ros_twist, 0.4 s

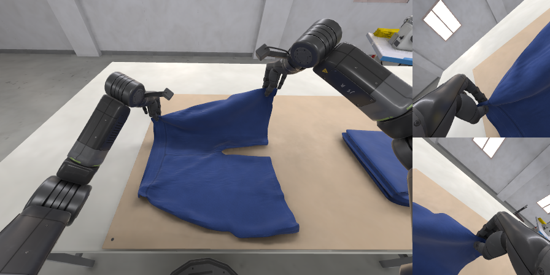R 627 -281 204, 14 -1 -99, 98 -11 14, 0, tips 16 32 124, 22 47 125, 4 47 126, -13 47 122, -27 49 109. L 658 126 97, 13 -1 -99, -99 10 -13, 2, tips 14 -30 124, 21 -47 124, 8 -46 125, -12 -47 122, -28 -49 109. Base. Head -6 38. Camera 149 -10 480, 69 -8 -72, -10 -99 1

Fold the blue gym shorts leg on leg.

right_twist: {linear: {x: 0.004, y: -0.001, z: -0.003}, angular: {x: 0.00, y: 0.00, z: 0.00}}
right_gripper: {position: 0.000}
right_thumb: {thumb_x: 0.000, thumb_y: 0.000, thumb_z: 0.000}
right_index: {index_x: 0.000, index_y: 0.000, index_z: 0.000}
right_middle: {middle_x: 0.000, middle_y: 0.000, middle_z: 0.000}
right_ring: {ring_x: 0.000, ring_y: 0.000, ring_z: 0.000}
right_little: {little_x: 0.000, little_y: 0.000, little_z: 0.000}
left_twist: {linear: {x: 0.004, y: -0.001, z: -0.003}, angular: {x: 0.00, y: 0.00, z: 0.00}}
left_gripper: {position: 0.000}
left_thumb: {thumb_x: 0.000, thumb_y: 0.000, thumb_z: 0.000}
left_index: {index_x: 0.000, index_y: 0.000, index_z: 0.000}
left_middle: {middle_x: 0.000, middle_y: 0.000, middle_z: 0.000}
left_ring: {ring_x: 0.000, ring_y: 0.000, ring_z: 0.000}
left_little: {little_x: 0.000, little_y: 0.000, little_z: 0.000}
cmd_vel: {linear: {x: -0.017, y: 0.001}, angular: {z: -0.001}}
head: {pan: 0.00, tilt: 0.00}
